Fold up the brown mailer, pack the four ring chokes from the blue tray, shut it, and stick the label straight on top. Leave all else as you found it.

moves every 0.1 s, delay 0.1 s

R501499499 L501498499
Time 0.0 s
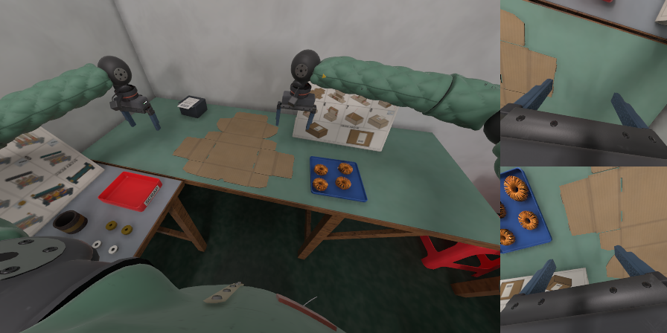C548 R545600396500600500403500522110e649549324 L390606402500600500403500522110e319566299

hold
Le502500505
hold
Le502495506
hold
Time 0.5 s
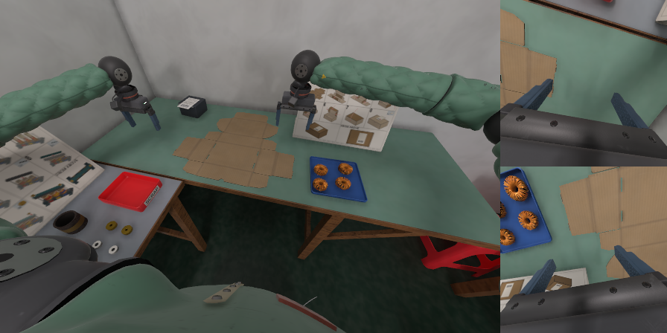C548 R545601396500600500403500522110e649549324 L390606402500600500403500522110e319565299

Le502495506
hold
Le502499505
hold
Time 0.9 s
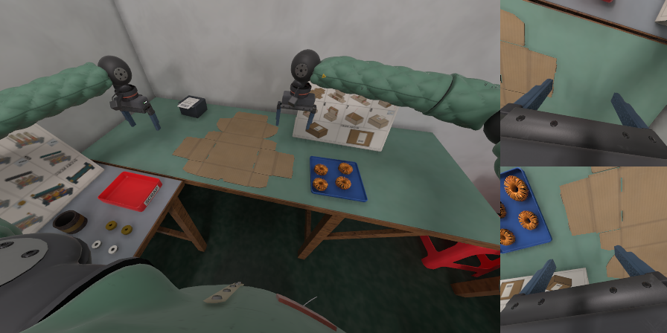C548 R545600396500600500403500522110e649549324 L390606402500600500402500522110e318561299

Le501495505
hold
hold
Le501497505
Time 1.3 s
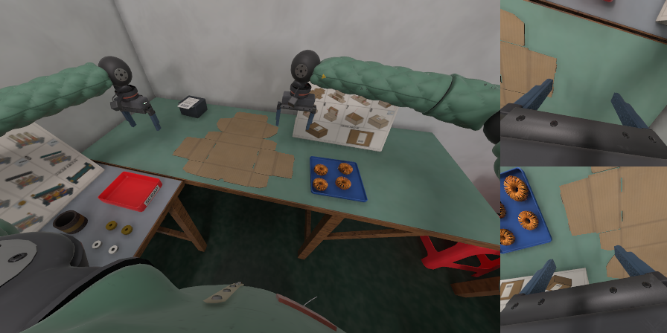C548 R545601396500600500403500522110e649549324 L390606402500600500403500522110e318559298

hold
Le501497505
hold
Le502497506
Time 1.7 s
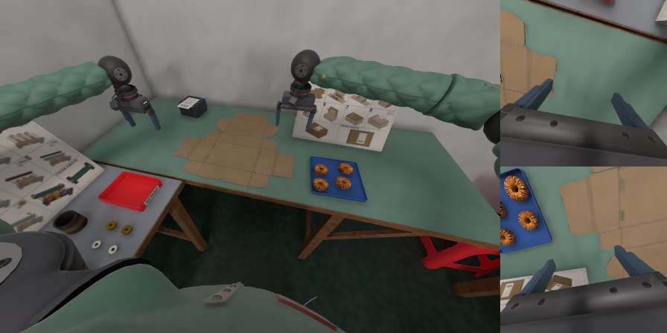C548 R545600396500600500403500522110e649549324 L390606402500600500403500522110e318556298

hold
hold
hold
hold
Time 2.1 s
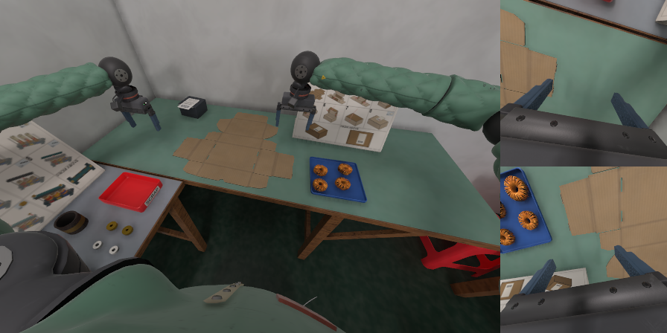C548 R545601396500600500403500522110e649549324 L390607402500600500403500522110e318556298

hold
B499500500
B490500500
B475500500
R500496495 B459500500
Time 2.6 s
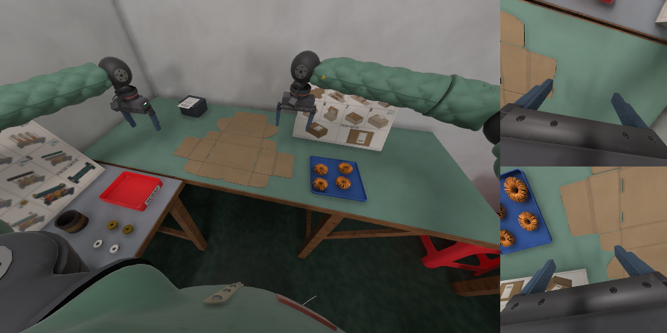C548 R545602395500600499403500522110e649549323 L390607402500600499403500522110e318556297

B450501499
B444502498
B449501499
B460500501
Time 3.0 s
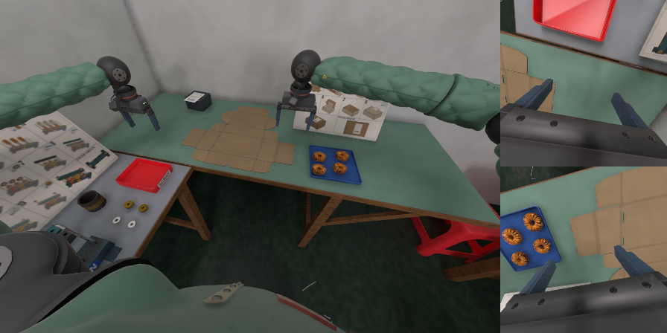C548 R545600395500600500403500522110e650549327 L390606402500600500402500522110e318555301

B476500501
hold
hold
hold
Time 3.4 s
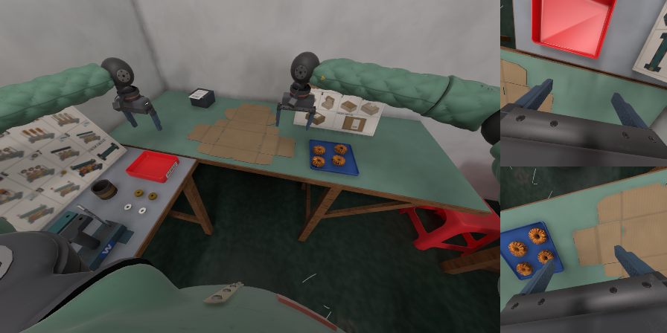C547 R545601397500600500403500522110e649550325 L391607404500600500403500522110e319556301

hold
hold
hold
hold
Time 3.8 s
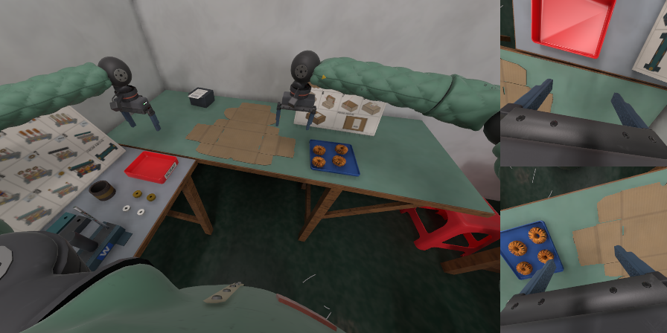C548 R545601396500600500403500522110e649549324 L390606402500600500402500522110e318556298

hold
hold
hold
R501499502 L508498506
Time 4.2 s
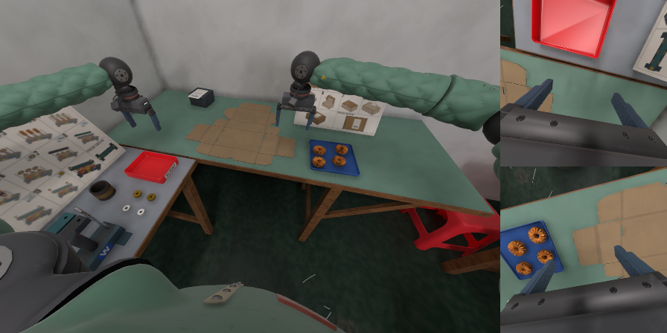C548 R545601396500600500403500522110e649549324 L390607402500600500403500522110e318556298

R501501507500500500460 L517499515500500500460
R501505517500501500460 L527502527500501500460
R502507524500501500460 L534503535500501500460
R502508529500500500460 L539503539500501500460
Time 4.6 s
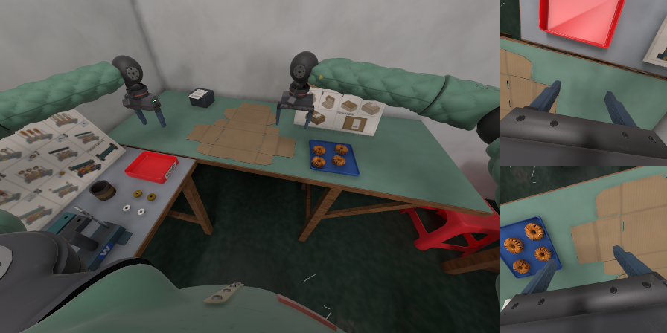C548 R545602400500600500403500523106e647550326 L396607409500600500403500523082e322559307

R502508531501501500460 L540502539501500500460
R501508531501501500460 L540501539501500500460e535512550
R502508530501501500460 L538501538501501500476e537511548
R502509531501501500474 L539501539e540509548
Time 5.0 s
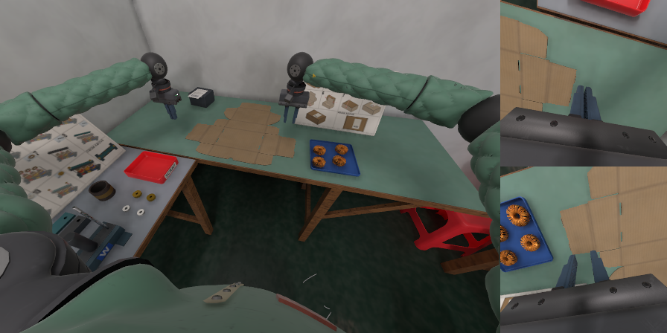C548 R545607414500600499403500524015e641552329 L414609427500600499403501523000e334564326

R502510532 L539503538
R501513530 L539502538
R501516528501501501500 L539503539501501501500
R501519522 L539505539
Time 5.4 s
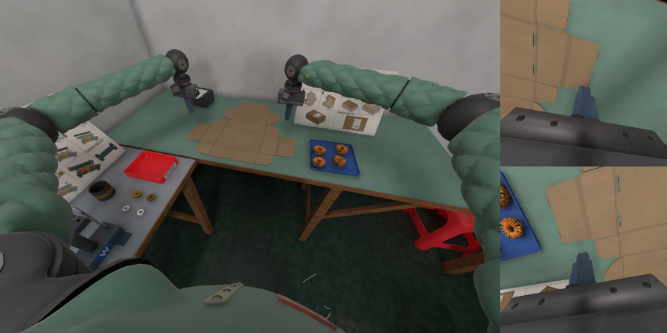C548 R546612427500600500403500525000e634554334 L431611444500600499403500524000e349567343

R502521516 L537509536501501500500
R501523510 L532519531
R500522505 L522527522e534511522
R500517501 L511529511
